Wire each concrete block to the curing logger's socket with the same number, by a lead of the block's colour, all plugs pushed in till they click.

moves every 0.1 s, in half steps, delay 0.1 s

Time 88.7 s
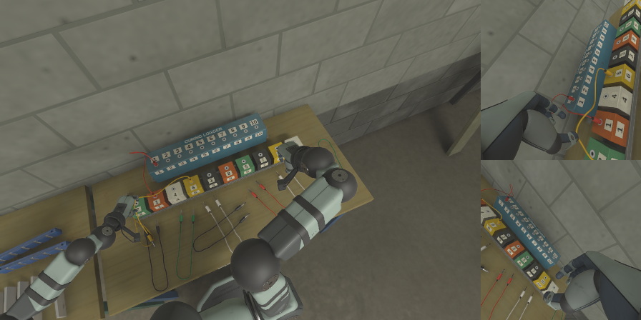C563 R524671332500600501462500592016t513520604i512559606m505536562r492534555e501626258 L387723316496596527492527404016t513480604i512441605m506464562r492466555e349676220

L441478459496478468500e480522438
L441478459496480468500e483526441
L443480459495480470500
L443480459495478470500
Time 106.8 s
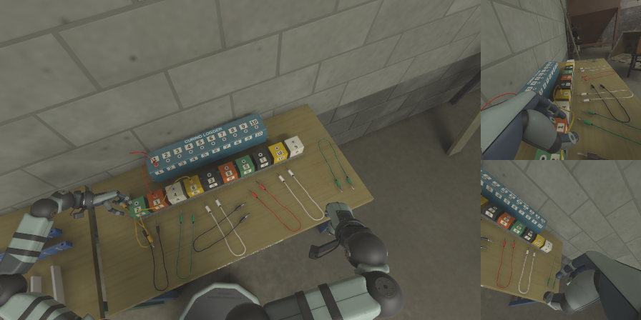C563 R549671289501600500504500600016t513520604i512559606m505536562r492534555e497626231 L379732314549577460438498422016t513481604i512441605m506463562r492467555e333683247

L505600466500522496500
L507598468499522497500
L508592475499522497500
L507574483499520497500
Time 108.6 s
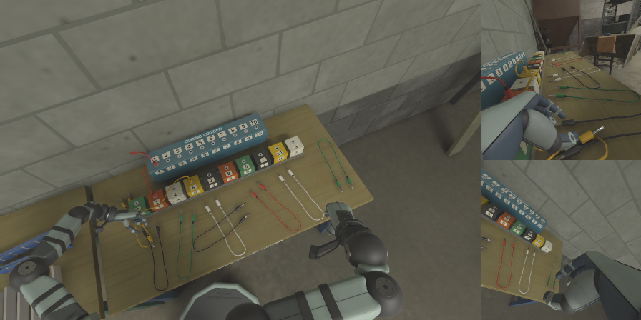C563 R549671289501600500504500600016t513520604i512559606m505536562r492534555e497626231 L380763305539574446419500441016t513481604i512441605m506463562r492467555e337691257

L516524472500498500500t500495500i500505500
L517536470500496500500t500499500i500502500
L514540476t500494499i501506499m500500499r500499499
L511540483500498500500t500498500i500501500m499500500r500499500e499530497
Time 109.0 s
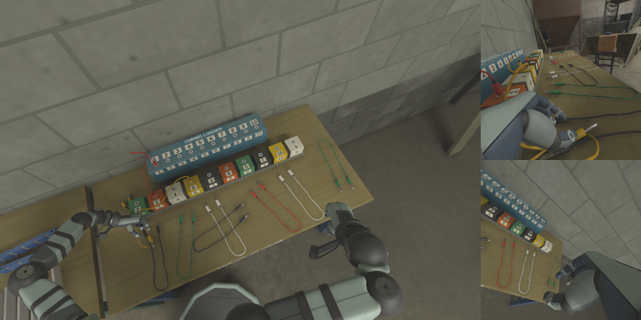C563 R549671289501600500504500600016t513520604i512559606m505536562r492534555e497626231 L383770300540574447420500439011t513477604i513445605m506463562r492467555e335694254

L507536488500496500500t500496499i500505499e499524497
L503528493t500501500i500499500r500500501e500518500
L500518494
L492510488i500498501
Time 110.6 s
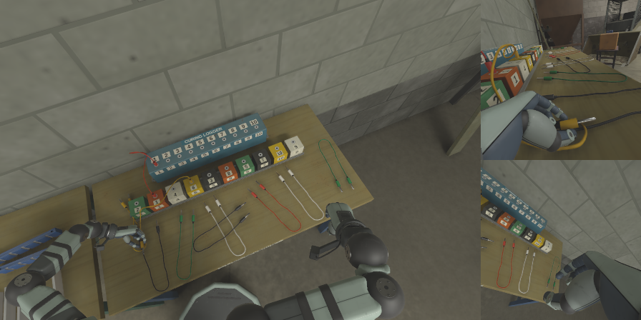C563 R549671289501600500504500600016t513520604i512559606m505536562r492534555e497626231 L376778292542575448422501438008t513476604i513447605m505463562r492466555e332698249

hold
Li499498500
hold
hold
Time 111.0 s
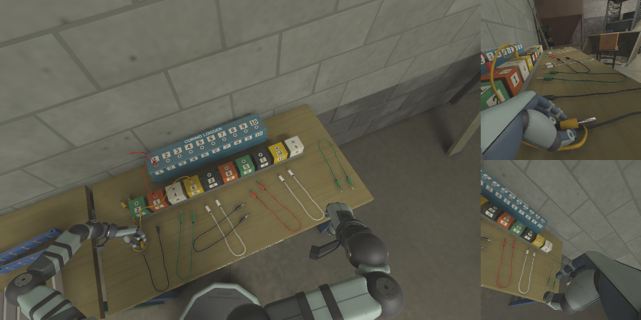C563 R549671289501600500504500600016t513520604i512559606m505536562r492534555e497626231 L377778292542575448422501438008t513476604i513447605m505463562r492466555e332698249

Li499497500r500500502
L501506498497506501500
L501504498497518501500
L503504499500530500500t500495499i500504499m501500499r500499500
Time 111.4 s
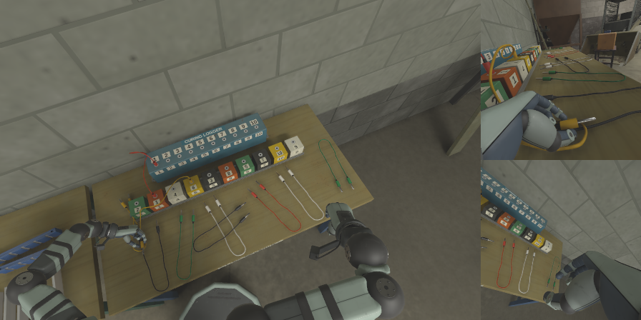C563 R549671288501600500504500600016t513520604i512559606m505536562r492534555e497626231 L376778292539575446418500442009t513476604i513446605m505463562r492466555e334697252

L504504500500534500500t501490498i502510498m501500497r500500498
L505502498497530501500t501486496i502514496
L502502494497518501500m500500497r500500498
Lt501488496m500500497r500500498
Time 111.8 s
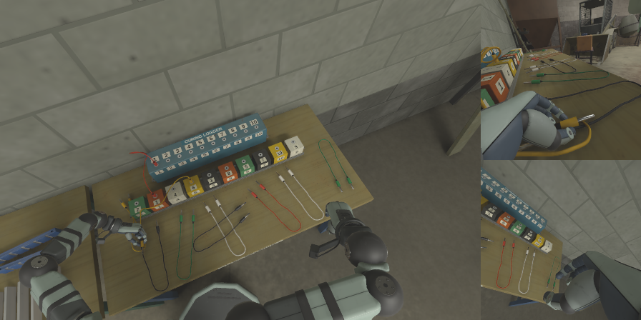C563 R549671289500600500504500600016t513520604i512559606m505536562r492534555e497626231 L377778293527574439409500460004t513473604i513449604m506463559r492466553e340696261

Lt501488496i502512496r500500498
Lm500500497r500500498
Lr500500498
Lt501488496m500500497r500500498
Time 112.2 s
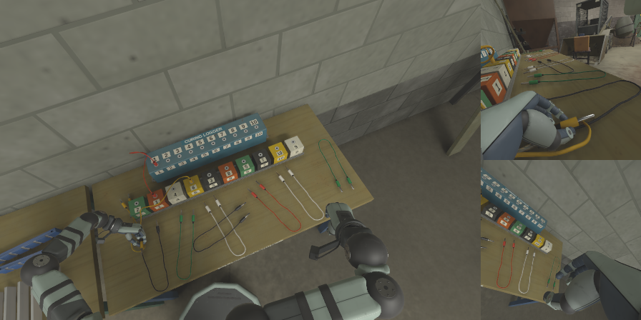C563 R549671289501600500504500600016t513520604i512559606m505536562r492534555e497626231 L377778293527574439408500460004t513473604i513450604m506463556r492466551e340696261

Lr500500498
Lm500500498r500500498
Lm500499498r500499498
Lt502487496
L502496496
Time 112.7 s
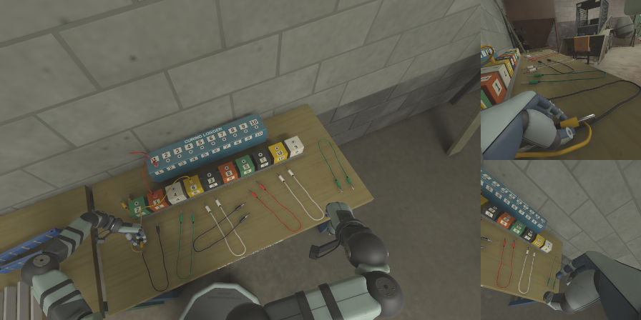C563 R549671289501600500504500600016t513520604i512559606m505536562r492534555e497626231 L377778293527574439408500460004t512473604i513450604m506462553r492465548e340696261

L502486496r500499499
L502472496t501489497i501510497
L501458498t501493499i501506499r500499499
L501444498t501495499i501504499
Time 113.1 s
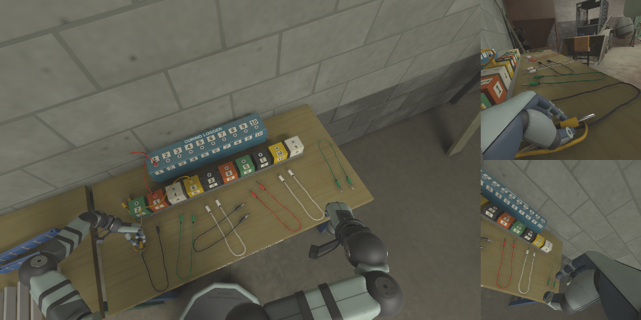C563 R549671289501600500504500600016t513520604i512559606m505536562r492534555e497626231 L376774292527574439409500460004t512473604i513450604m506462553r492464547e339692259

L503430499i501505499m500500501
L503418497t501493498r500500501
L502404496i501507498
L502396496t501491498i501508498
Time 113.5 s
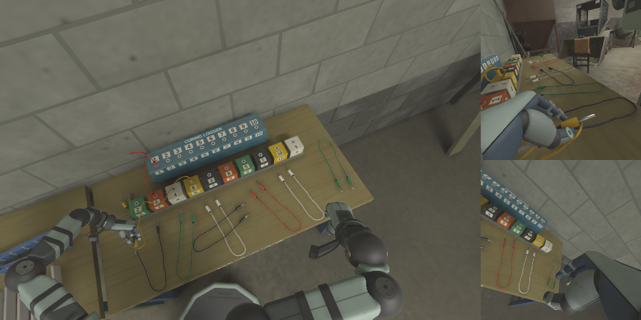C563 R549671289501600500504500600016t513520604i512559606m505536562r492534555e497626231 L377759292527574439409500460005t512473604i514449605m506462554r492464547e337683255

L502392496t501489497i501510497e499454480
L502400496t501488496i501511496m500500499r500500499e503460486
L502414496t502486495i502513495
L503436499t503485495i503514495
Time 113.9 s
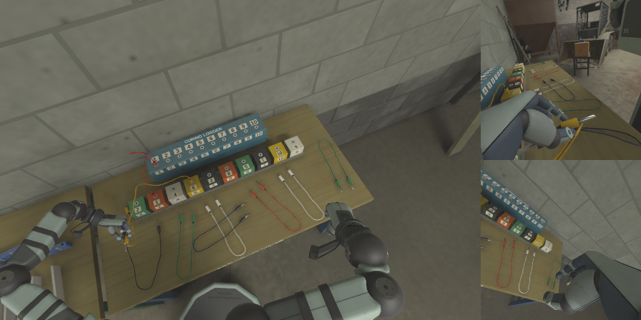C563 R549671289501600500504500600016t513520604i512559606m505536562r492534555e497626231 L376738292527575439409500459004t511473604i513450605m506462553r492464548e337674250

L503468499
hold
Li501513495
Lt503485495
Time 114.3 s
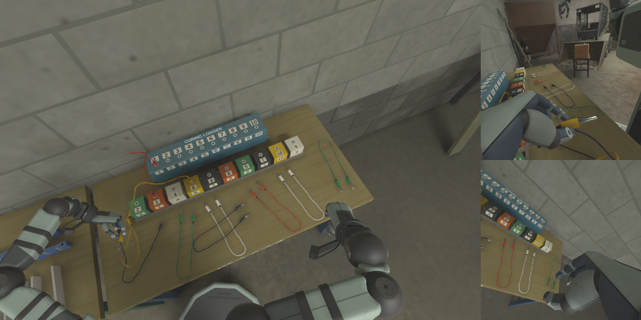C563 R549671289501600500504500600016t513520604i512559606m505536562r492534555e497626231 L377732292527574439409500460003t511473604i515451605m506462553r492464547e337672250

L502498496
hold
hold
B500498502
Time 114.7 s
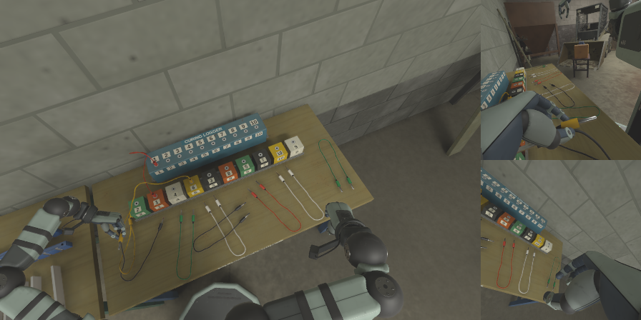C563 R549671289501600500504500600016t513520604i512559606m505536562r492534555e497626231 L377732292527574439409500460003t511473604i514451605m506462553r492464547e337672250

B502490507
B505480514
B508469522
B510459529
